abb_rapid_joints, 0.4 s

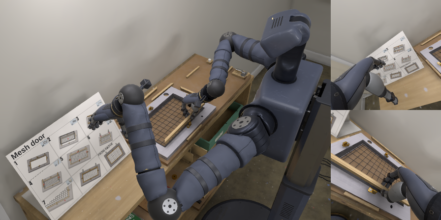R joints 81 26 -102 131 39 -98 113, 404 -46 938, 1 1 -100, 100 -10 0, 7, tips 15 36 124, 24 57 125, 6 58 125, -10 43 56, -22 42 51. L joints 55 70 -21 116 73 -97 32, 481 374 1168, 0 0 -100, -100 0 0, 96, tips 15 12 123, 21 -106 124, 4 -106 125, -13 -107 122, -28 -104 102. Torso joints 725. Base. Camera -81 951 1954, 39 -64 -66, -85 -52 0
T_ROB_R: MoveAbsJ [80.8,25.8,-102.1,131.4,38.6,-98.1,112.7], vmax, fine, tool0;
T_ROB_R: g_MoveTo 7.1;
T_ROB_R: Set_thumb [15.1,35.6,123.7];
T_ROB_R: Set_index [23.6,57.5,125.0];
T_ROB_R: Set_middle [6.2,57.8,124.7];
T_ROB_R: Set_ring [-9.9,42.6,56.0];
T_ROB_R: Set_little [-21.9,42.1,50.6];
T_ROB_L: MoveAbsJ [55.4,70.2,-20.7,115.9,72.5,-97.0,31.5], vmax, fine, tool0;
T_ROB_L: g_MoveTo 96.0;
T_ROB_L: Set_thumb [15.1,12.0,123.1];
T_ROB_L: Set_index [21.1,-105.7,124.2];
T_ROB_L: Set_middle [4.0,-106.2,125.3];
T_ROB_L: Set_ring [-12.5,-106.9,121.5];
T_ROB_L: Set_little [-28.1,-104.4,102.2];
Set_torso [725.5];
Set_base [0.0,0.0,0.0];

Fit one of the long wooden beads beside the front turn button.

T_ROB_R: MoveAbsJ [78.1,25.9,-104.5,130.8,32.0,-96.6,115.2], vmax, fine, tool0;
T_ROB_R: g_MoveTo 0.0;
T_ROB_R: Set_thumb [17.3,50.7,118.5];
T_ROB_R: Set_index [22.1,49.4,122.0];
T_ROB_R: Set_middle [5.4,51.1,121.8];
T_ROB_R: Set_ring [-10.0,42.9,55.9];
T_ROB_R: Set_little [-21.2,41.3,50.9];
T_ROB_L: MoveAbsJ [55.3,70.3,-20.7,115.9,72.6,-97.0,31.5], vmax, fine, tool0;
